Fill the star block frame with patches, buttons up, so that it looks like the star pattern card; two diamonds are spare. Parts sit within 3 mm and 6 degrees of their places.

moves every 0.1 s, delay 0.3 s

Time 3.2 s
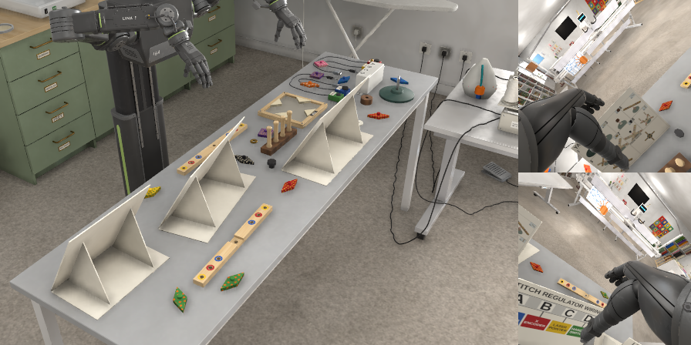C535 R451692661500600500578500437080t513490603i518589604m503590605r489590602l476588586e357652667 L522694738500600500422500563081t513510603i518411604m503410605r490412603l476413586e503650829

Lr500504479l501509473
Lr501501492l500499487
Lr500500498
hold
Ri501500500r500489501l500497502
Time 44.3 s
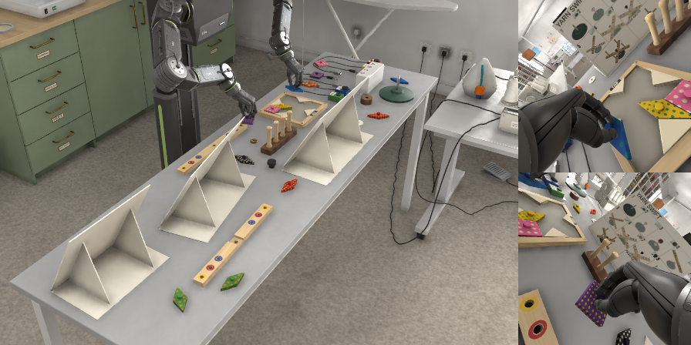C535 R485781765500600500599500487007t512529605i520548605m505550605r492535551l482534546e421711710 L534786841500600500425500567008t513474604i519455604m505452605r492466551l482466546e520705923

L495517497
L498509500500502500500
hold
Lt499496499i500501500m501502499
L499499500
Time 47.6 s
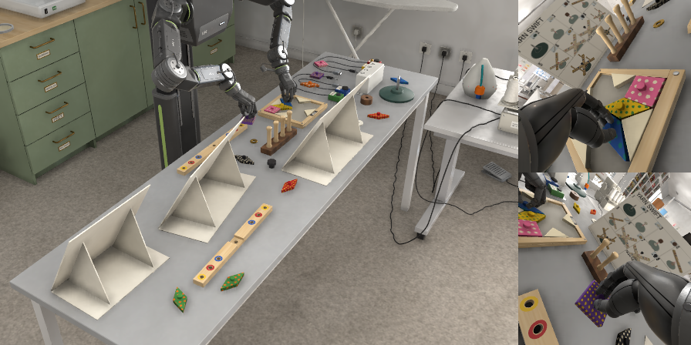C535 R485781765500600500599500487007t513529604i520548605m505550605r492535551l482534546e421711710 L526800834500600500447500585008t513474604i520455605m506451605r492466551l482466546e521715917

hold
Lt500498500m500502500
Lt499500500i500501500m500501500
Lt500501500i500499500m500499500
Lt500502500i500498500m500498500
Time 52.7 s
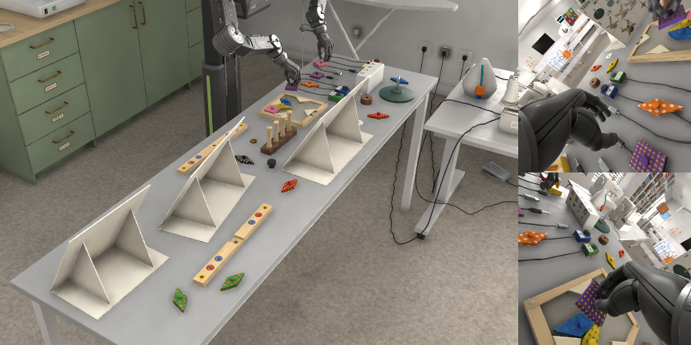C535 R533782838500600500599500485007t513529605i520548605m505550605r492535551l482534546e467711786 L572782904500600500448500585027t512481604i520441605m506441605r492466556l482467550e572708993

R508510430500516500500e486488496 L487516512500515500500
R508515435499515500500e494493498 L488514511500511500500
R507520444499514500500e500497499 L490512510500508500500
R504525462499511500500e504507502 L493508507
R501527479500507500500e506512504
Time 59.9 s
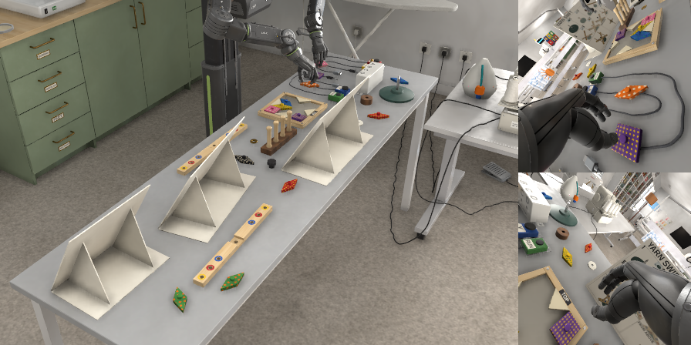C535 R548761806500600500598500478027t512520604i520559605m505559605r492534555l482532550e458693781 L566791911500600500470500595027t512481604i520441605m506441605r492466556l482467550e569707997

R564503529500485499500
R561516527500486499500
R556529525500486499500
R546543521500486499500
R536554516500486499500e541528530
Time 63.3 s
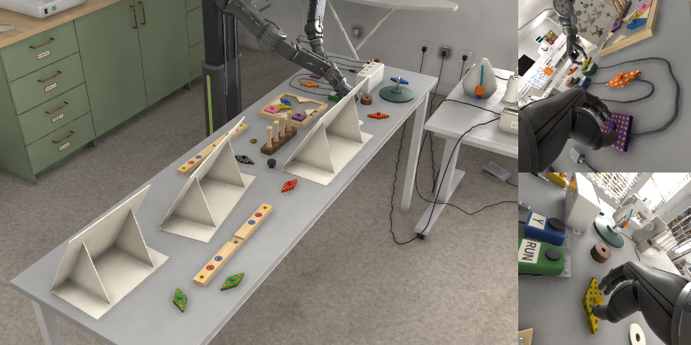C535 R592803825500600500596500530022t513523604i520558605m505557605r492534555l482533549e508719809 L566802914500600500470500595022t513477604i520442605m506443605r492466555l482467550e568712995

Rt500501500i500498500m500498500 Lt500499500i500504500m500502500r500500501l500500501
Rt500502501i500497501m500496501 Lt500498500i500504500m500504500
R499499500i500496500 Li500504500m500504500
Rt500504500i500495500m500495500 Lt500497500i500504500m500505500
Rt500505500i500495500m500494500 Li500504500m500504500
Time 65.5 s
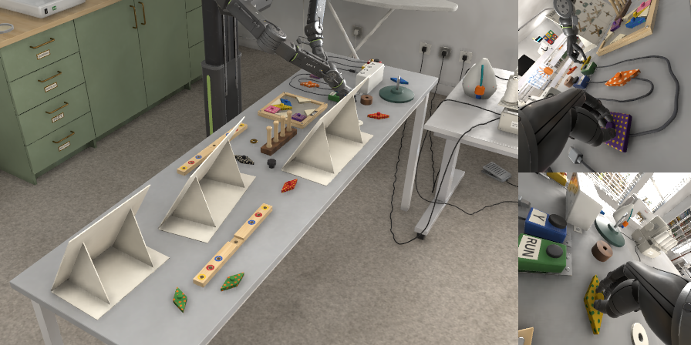C535 R592803825500600500596500529008t513528605i521550606m505548605r492534552l482533547e508719809 L566802914500600500470500595008t513473604i520452605m505452606r492465551l482467547e568712995

R476475498501523500500e477491477 L468475447500502500500
R473479497500524499500e473499479 L465486441e517537450
R471482496500524499500 L464492439500502500500
R469485496500524500500 L464496439
R468487496500524500500 L464498439
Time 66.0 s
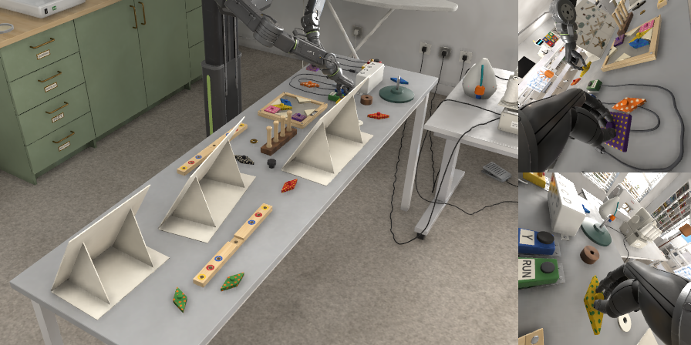C535 R586790825499600500600501506008t513528605i521550606m505548605r492534552l482533547e501709798 L558787900500600500471500596008t513473604i520452605m505452606r492465551l482467547e573717987

R466490496500524500500 L463498439499501500500e497536431
R466491496500523500500 L463499438499502500500
R467493496500522500500 L464499438
R470494496500521500500 L465501439
R474496497500518501500 L467507444500501500500e480520437
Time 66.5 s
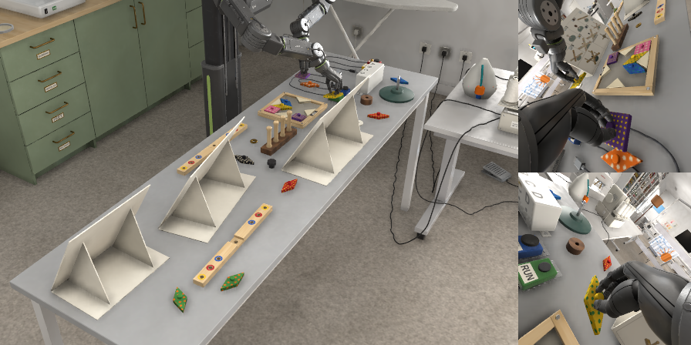C535 R575784823500600500597500475008t513528605i521550606m505548605r492534552l482533547e492711793 L545786877500600500472500596008t513473604i520452605m505452606r492465551l482467547e574731965

R480497498500514501500 L470513451e479515446
R487499500 L479521467
L489524482499501500500
L496519494
L499511500
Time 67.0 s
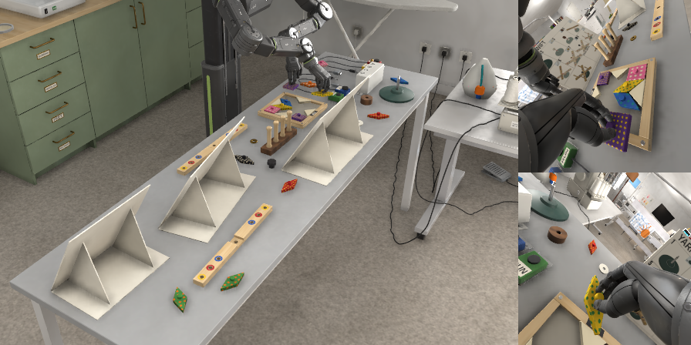C535 R563782822501600500586499449008t513528605i521550606m505548605r492534552l482533547e485713791 L531788852500600501474499597008t513473604i520452605m505452606r492465551l482467547e567741937

hold
hold
hold
hold
Li500501500l500499499
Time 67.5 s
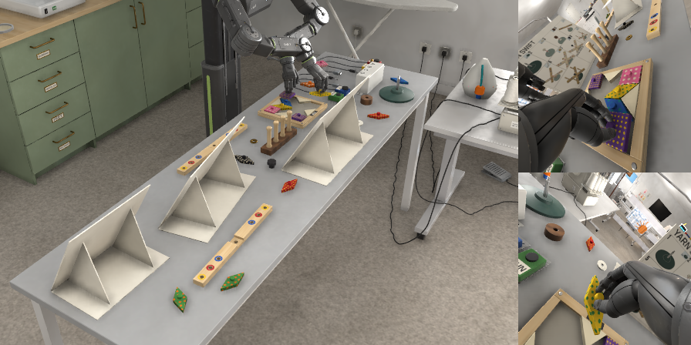C535 R562782822500600500585500447008t513528605i521550606m505548605r492534552l482533547e484713791 L528795847500600500475500597008t513473604i520452605m505452606r492465551l482467547e563743933

hold
R500499502 L500499502
hold
hold
hold
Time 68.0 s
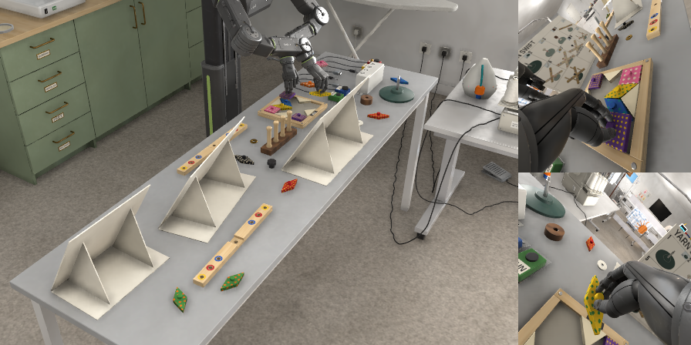C535 R562782822500600500585500447008t513528605i521550606m505548605r492534552l482533547e484713791 L528795847500600500475500597009t513473604i520451606m505452606r492465551l482466546e563743933

L500500501
Rt502505498i498496498m500498499r500501499l500501499 L500501501
L501503501
L501504501
L500506501
L499506501
L499507500
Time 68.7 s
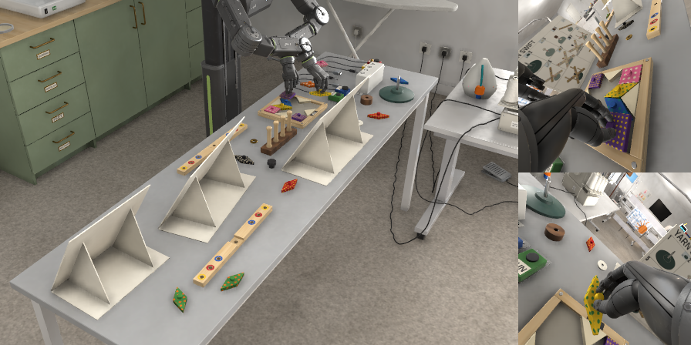C535 R562782822500600500585500447008t514528604i520550605m505548605r492534551l482534546e484713791 L528796847500600500475500597009t513473604i520451606m505452606r492465551l482466546e563743933

Rt500506499i500496499 L500507501
L500507501
L499506501
L499499501
hold
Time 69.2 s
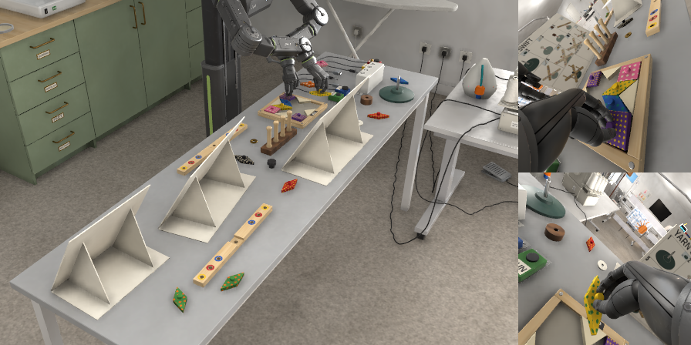C535 R562782822500600500585500447008t514528604i520550605m505548605r492535551l482534546e484713791 L528798847500600500475500597009t513473604i520451606m505452606r492465551l482466546e563744934

hold
hold
hold
hold
L500497501
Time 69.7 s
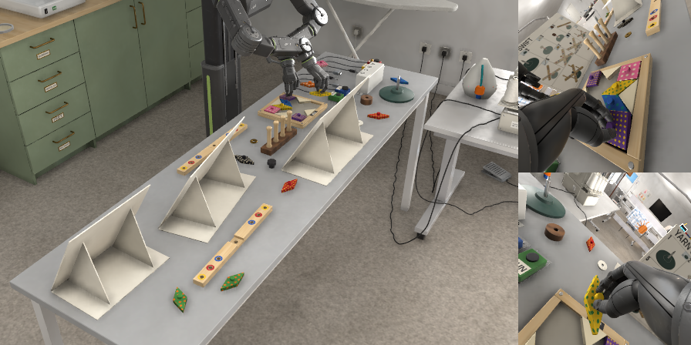C535 R562782822500600500585500447008t513528605i520550605m505548605r492535551l482534546e485713791 L528798847500600500475500597009t513473605i520452605m505453606r492465551l482466546e562744934

L500494501
L500491501
L499491501
L499493501
hold
hold
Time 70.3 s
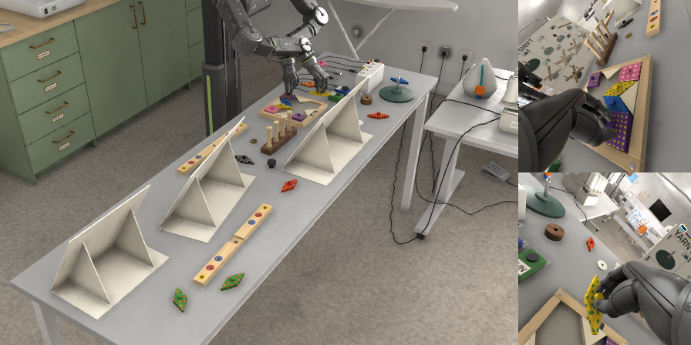C535 R562782822500600500585500447008t513528605i520550605m505548605r492535551l482534546e484713791 L528796847500600500475500597009t513473605i520452606m505452606r492465551l482466546e563744934

hold
hold
L500500500504502498500
Rt499506499 L500502500507503496500
L499503499507503496500
L499505500
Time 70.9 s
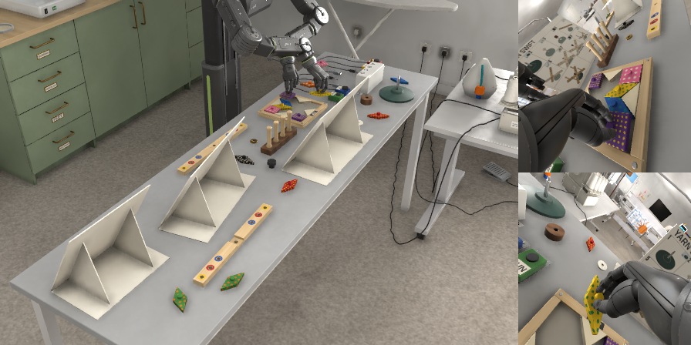C535 R562782822500600500585500447008t513528605i520550605m505548605r492535551l482534546e484713791 L528795847500600500475500597009t513473605i520452606m505452606r492465551l482466546e563743933

L499506500
L500507501
L500507501
L500507501t501494499i500502499m500502499
L500506501
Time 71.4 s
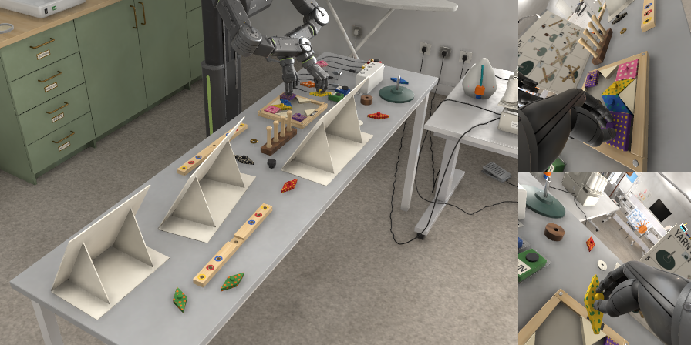C535 R562782822500600500585500447008t512528605i520549605m505548605r492535551l482534546e484713791 L528797847504600507478494597009t513473605i520452606m505452606r492465551l482466546e563743930

hold
hold
Rt502506498
hold
hold
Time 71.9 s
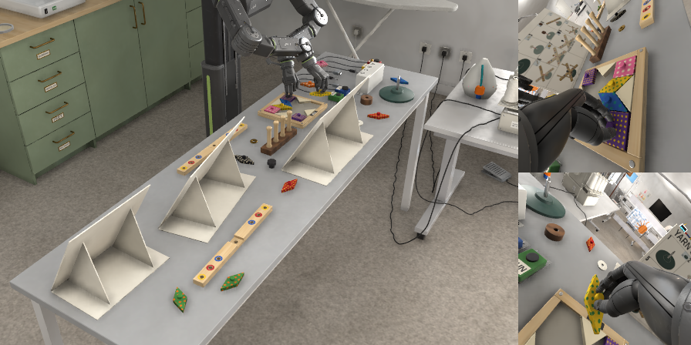C535 R562782822500600500585500447008t512528605i520549605m505548605r492535551l482534546e484713791 L528800847504600507478494597008t513472605i520451605m505452606r492465551l482466546e562744930

Lt500496499
Lt500498500i500501500m500501500
Lt500501500i500499500m500499500
hold
Lt500502500i500498500m500498500
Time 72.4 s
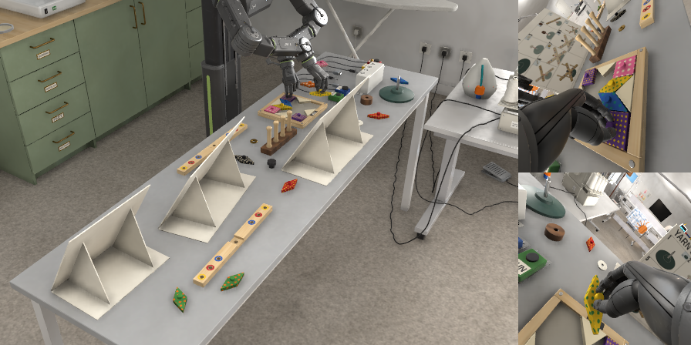C535 R562782822500600500585500447008t513528605i520550605m505548605r492535551l482534546e484713791 L528800847504600507478494597011t513474605i520450605m505451606r492465551l482466546e562744930

L499500501t500502500i500497500m500497500
Lt500504500i500496500m500496500
Lt500502500i500496500m500495500r500500501l500500501
Lr500500502l500501502
Lr500500503
Lr500500502l500501502
L500490502498499501500t500499500r500500502
L501478503497499502500l500500501e509494504
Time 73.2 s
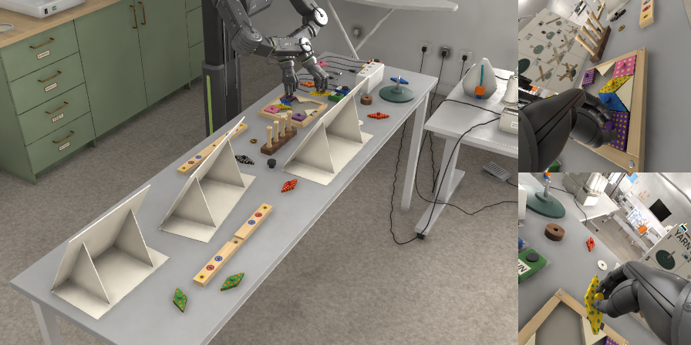C535 R562782822500600500585500447008t513528605i520550605m505548605r492535551l482534546e484713791 L528800847504600507478494597019t513477605i520445606m505445606r492465552l482467547e562744930

L509466512495499502500t500504500i500496500m500496500l500500501e518489516
L519461525494498502500r500501501e525484531
L530466540495497502500
L538474549
R494501502500501500500 L543483554499497501500
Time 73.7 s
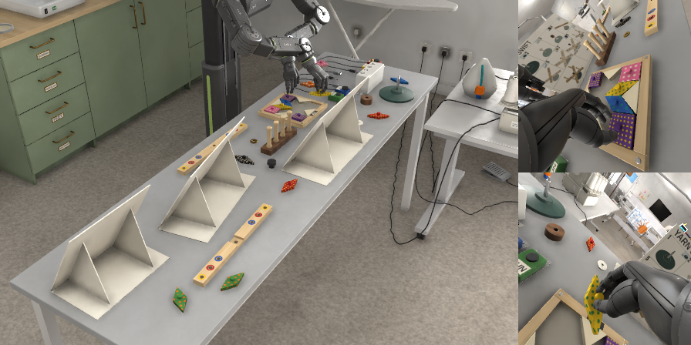C535 R562782822500600500585500447008t513528605i520550605m505548605r492535551l482534546e484713791 L531791850502600503477498597024t513479605i520442606m505442606r492466555l482467549e566741935

R485503501500503500500 L544489556500497500500e519469565
R473508501500505500500 L543492555500497500500e515466563
R463514501500508500500 L540493552500497500500
R461520501500509500500 L534494544501497500500
R465525501500509500500 L528495535
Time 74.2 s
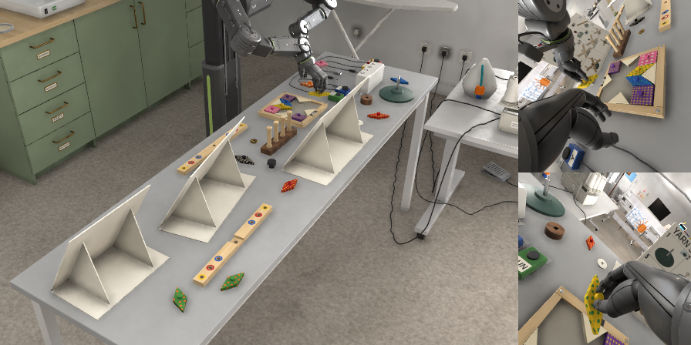C535 R558783822500600500583500444008t513528605i520550605m505548605r492535551l482534546e482714790 L548783871501600499472501596027t513481605i520441606m505441606r492466555l482467549e576730961

R476526501 L518497524
R487525500500504500500 L510498513500499500500
R495518500
R498510500 L500500501
Re503499501 L499500500
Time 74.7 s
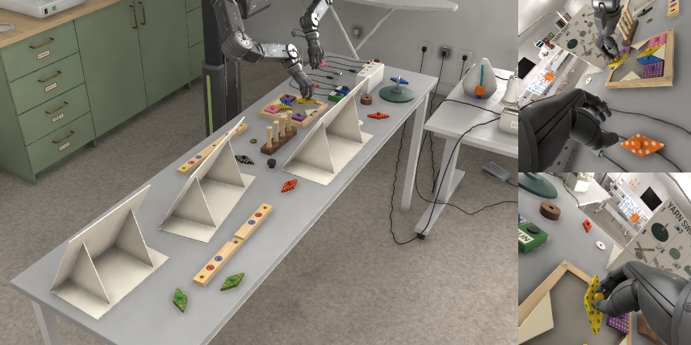C535 R546791822500600500577500436008t513528605i520550605m505548605r492535551l482534546e475719790 L559781884500600500470500595027t513481605i520441606m505441606r492466555l482467549e577721975

hold
hold
hold
hold
hold
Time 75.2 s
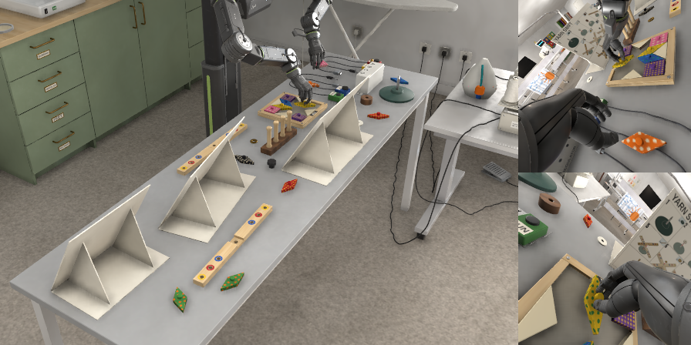C535 R546795822500600500576500435008t513528605i520550605m505548605r492535551l482534546e475721791 L559781885500600500469500595027t513481605i520441606m505441606r492466555l482467549e576720977

R499499500
hold
L499500500
R500499500
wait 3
R499500500
R498502500
R498504499 L499499500
R498506499
R498507500
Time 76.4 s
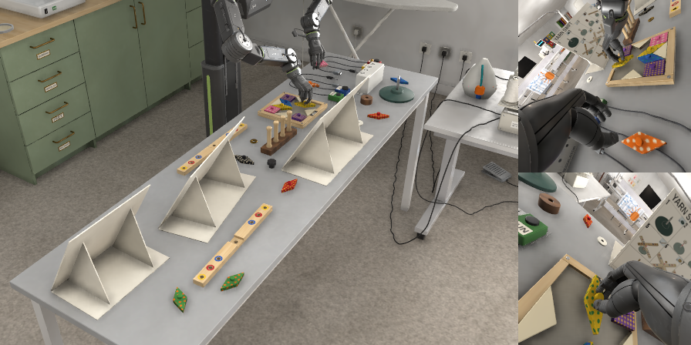C535 R546795822500600500576500435008t513528605i520550605m505548605r492535551l482534546e475720791 L559782885500600500469500595027t513481605i520441606m505441606r492466555l482467549e576720977

R499507501t500506498
R499507501
R499506500
R499507500
R499506500
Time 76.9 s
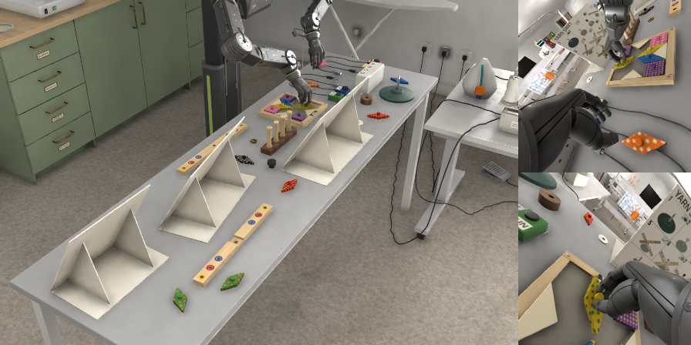C535 R545798822500600500576500435008t513528605i520550605m505548605r492535551l482534546e475722792 L559781884500600500469500595027t513481605i520441606m505441606r492466555l482467549e576720976

hold
hold
hold
hold
R499499500500501500500
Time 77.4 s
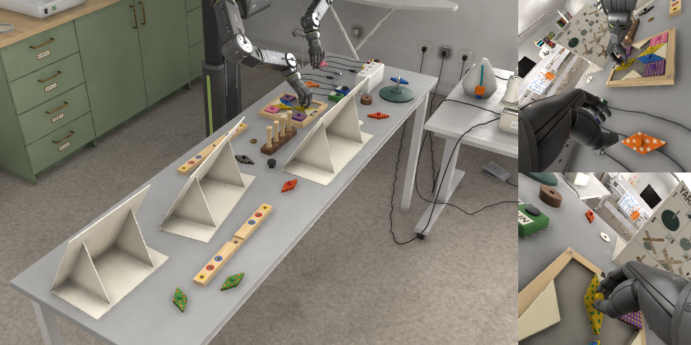C535 R545800822500600500576500435008t513528604i520549605m505548605r492535551l482534546e475723793 L559781884500600500469500595027t513481605i520441606m505441606r492466555l482467549e576720976

R499499501
hold
hold
hold
Rt501504499i499498499m500499500
R500500500t500501500i500499500m500499500
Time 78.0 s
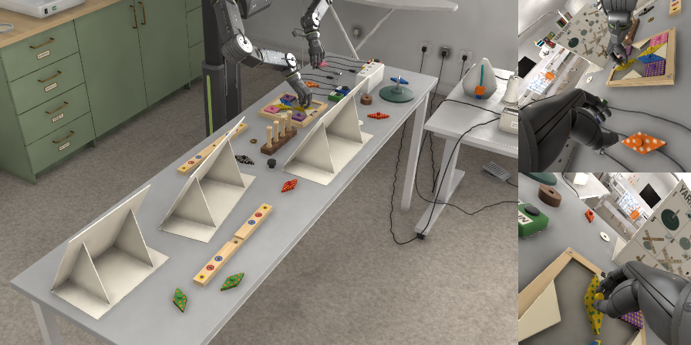C535 R545800822500600500576500435008t513528604i520549605m505548605r492535551l482534546e475723793 L559781884500600500469500595027t513481605i520441606m505441606r492466555l482467549e576720976

Rt500499500i500501500m500501500
Rt500498500i500501500m500502500
Rt500498500i500502500m500503500
Rt500497500i500503500m500503500
Rt500497500i500504500m500503500
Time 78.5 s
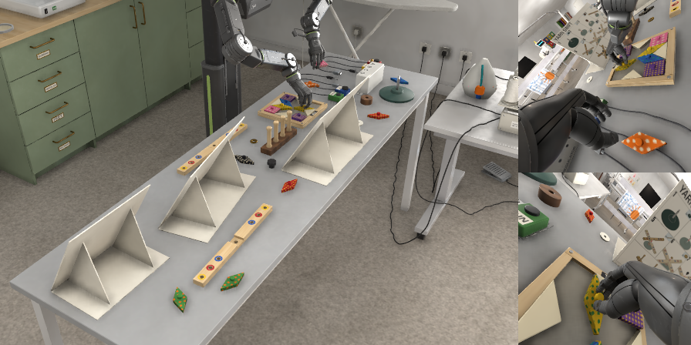C535 R546800822500600500576500435010t513527605i520550605m505549605r492535551l482534546e475723793 L559781884500600500469500595027t513481605i520441606m505441606r492466555l482467549e576720976

Rt500499500m500504500r500500502l500500501
hold
Rl500500501
R499495500r500500502l500500501
R499485500l500500501
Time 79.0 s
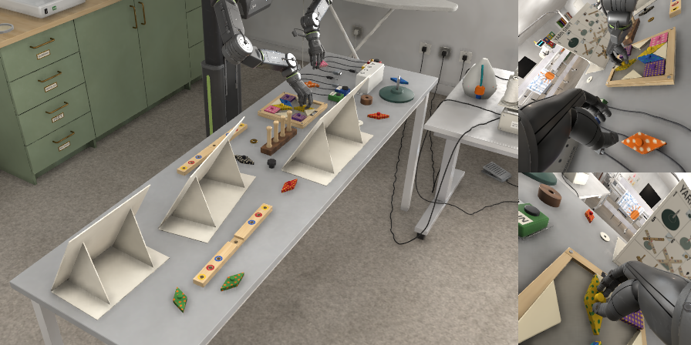C535 R546800822500600500576500435018t512524605i520555605m505554606r492534552l482534547e475723793 L559781884500600500469500595027t513481605i520441606m505441606r492466555l482467549e576720976

R500472498t500496500i500503500m500503500l500500501
R501458493500497500500t500495500i500504500m500504500r500500501l500500501e496476486
R505450486500494500500
R507447477500493500500r500499501l501499502
R509448472500492500500
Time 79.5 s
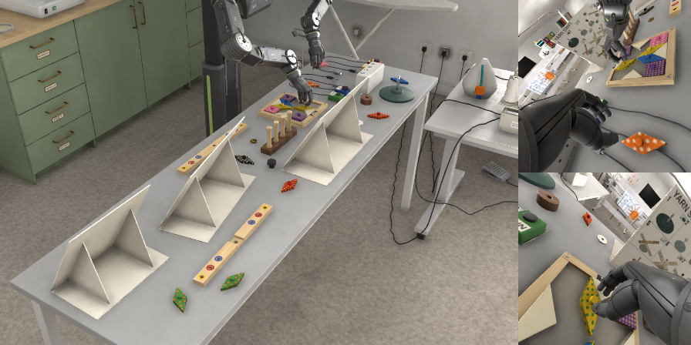C535 R546795821500600500576500435021t512522605i520556605m505556606r492534554l482534548e474721792 L559781884500600500469500595027t513481605i520441606m505441606r492466555l482467549e576720976

R510452469500493500500
R509458470500493500500
R508466475500495500500
R506475482500496500500e496481495
R503485490
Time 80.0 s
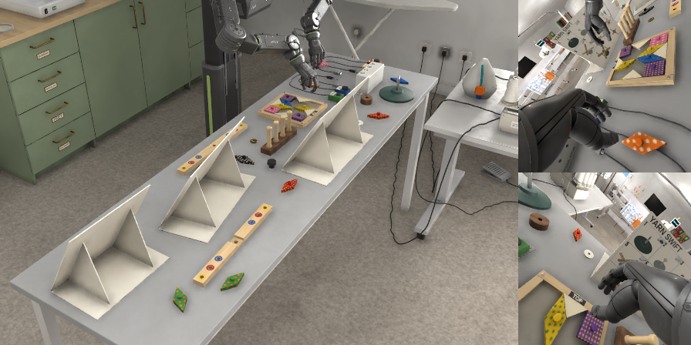C535 R549774811500600500582500443027t512519605i520559605m505559606r492533555l482533550e470708785 L559781884500600500469500595027t513481605i520441606m505441606r492466555l482467549e576720976

R501493495
hold
hold
hold
B500502503
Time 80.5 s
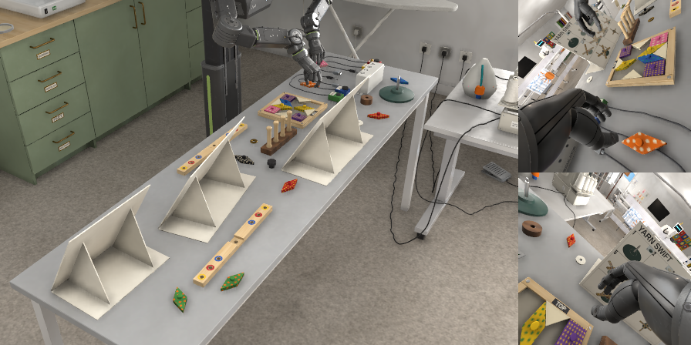C535 R551766805500600500585500447027t512519605i520559605m505559606r492533555l482533550e467701783 L559781884500600500469500595027t513481605i520441606m505441606r492466555l482467549e576720976

B501512515
B501526532
B501539549
R504498508 B501548559
B501550562
B501546557
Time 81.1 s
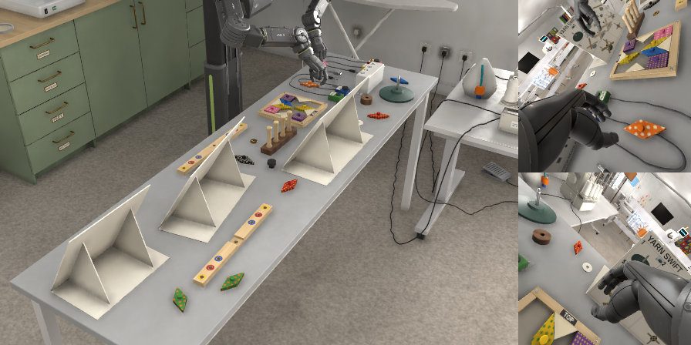C535 R561766814500600501588500452027t512519605i520559605m505559606r492533555l482533550e475701787 L564781894501600500464500593027t513481605i520441606m505441606r492466555l482467549e576720985

B501535545
L495498495 B501521527
B501510513
B504513517
B509525533
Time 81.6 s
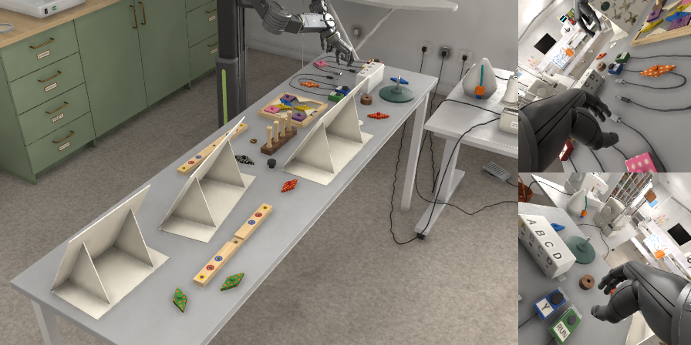C535 R591766856500600499595500470027t512519605i520559605m505559606r492533555l482533550e512701810 L578782935500600499446501584027t513481605i520441606m505441606r492466555l482467549e571720999

B512538550
B514547560
B514549562
B513544556
B510533543
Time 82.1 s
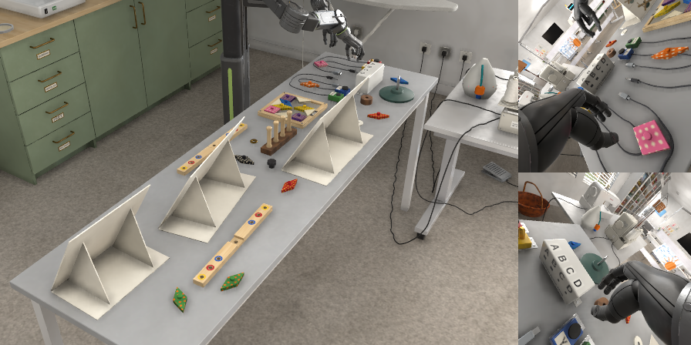C535 R606766877500600501598500481027t512519605i520559605m505559606r492533555l482533550e532701823 L585781954500600500437500577027t513481605i520441606m505441606r492466555l482467549e568720999

B506518524
hold
hold
hold
hold
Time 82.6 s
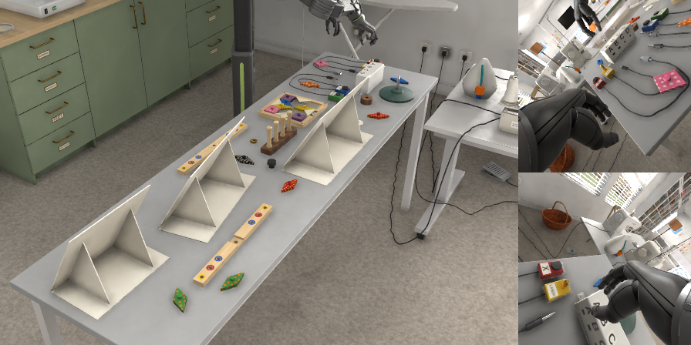C535 R624766913500600499600500496027t512519605i520559605m505559606r492533555l482533550e561701850 L590782986500600499426501567027t513481605i520441606m505441606r492466555l482467549e559720999

hold
hold
hold
hold
R510500494500501500500 L494501488500503500500
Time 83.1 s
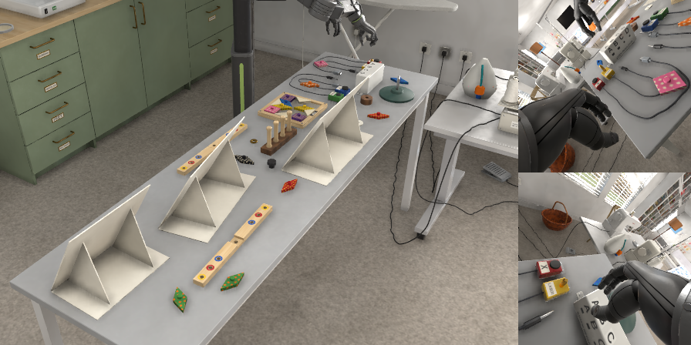C535 R624766912500600500600500496027t512519605i520559605m505559606r492533555l482533550e562701850 L590782985500600500426500567027t513481605i520441606m505441606r492466555l482467549e559720999

R524500489500502500500 L489503476500506500500
R542500483500504500500 L482505460500511500500
R554501477500506500500 L477506449500514500500
R560505474500506499500e521500518 L473506441500516500500e523526455
R561511472500507499500e524503523 L472507439500516500500e523525450
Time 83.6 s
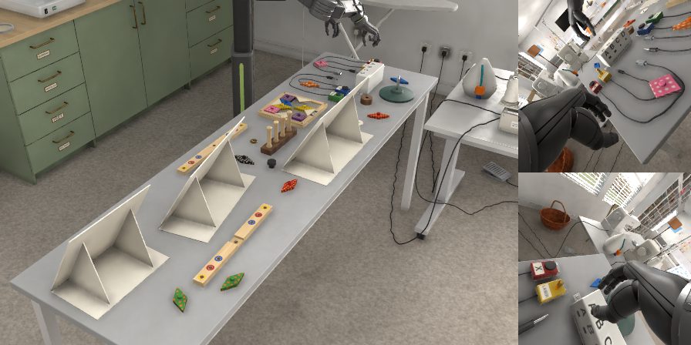C535 R628766910500600500600500495027t512519605i520559605m505559606r492533555l482533550e562701850 L588782980500600500428500570027t513481605i520441606m505441606r492466555l482467549e560722999

R558521474500507499500e525509528 L473508441500515500500e521522449
R553531476500507499500e525516533 L475510447500514500500
R541542482500506499500e522523535 L481514461500511500500
R528548488499506498500e517526535 L487518475499508500500
R515546494 L493514488499505500500
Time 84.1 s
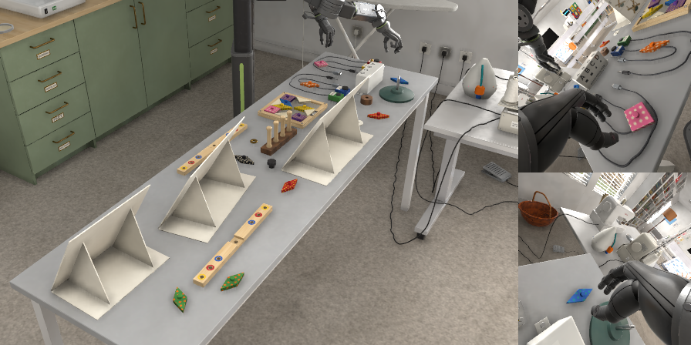C535 R653771899499600501599501486027t512519605i520559605m505559606r492533555l482533550e571702858 L578786956500600501445500584027t513481605i520441606m505441606r492466555l482467549e569733999

R506538498499503498500
R501524499 L498502500
hold
hold
hold
